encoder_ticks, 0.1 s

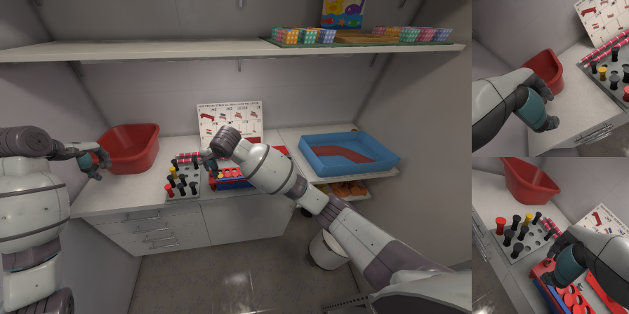R joints 50 24 -48 113 32 -89 31, 620 30 1018, -2 -2 -100, 89 45 -3, 40, tips 21 28 154, 30 88 155, 6 88 155. L joints 29 29 15 113 33 -102 -1, 616 459 1092, -1 1 -100, -100 1 1, 43, tips 21 -26 153, 30 -89 155, 6 -90 154. Torso joints 564. Base. Head -8 42. Camera 116 -12 1551, 74 -10 -67, -14 -99 0
2611,2318,1498,3334,2407,1039,2403,40,21,28,154,30,88,155,6,88,155,2377,2381,2220,3338,2418,885,2031,43,21,-26,153,30,-89,155,6,-90,154,564,0,0,2048,1958,2527

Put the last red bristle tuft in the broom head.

2628,2270,1466,3306,2414,1067,2369,40,21,28,154,30,88,155,6,89,155,2376,2381,2221,3337,2419,886,2031,43,22,-26,153,30,-89,155,6,-89,154,564,0,0,2048,1958,2527
